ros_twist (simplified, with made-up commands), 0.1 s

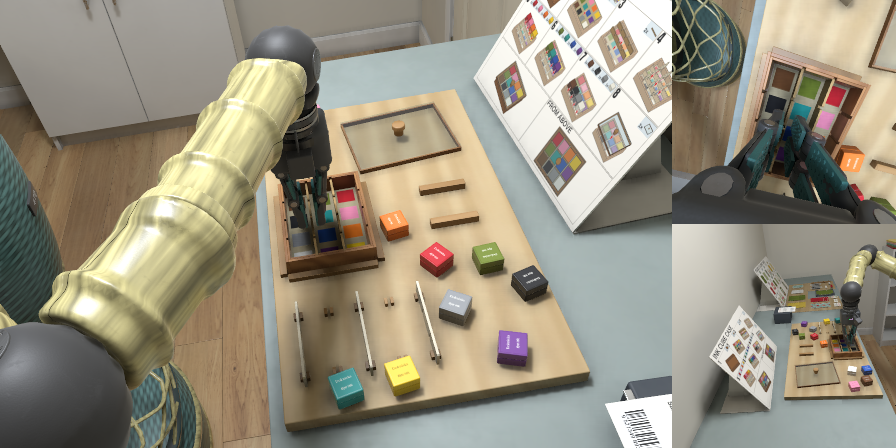R 601 -217 74, 0 0 -100, 98 -17 0, 13. Camera 499 -866 691, 15 69 -71, 95 -30 -10

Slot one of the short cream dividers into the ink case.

twist: {linear: {x: -0.058, y: -0.174, z: 0.105}, angular: {x: 0.00, y: 0.00, z: 0.00}}
gripper: {position: 0.016}
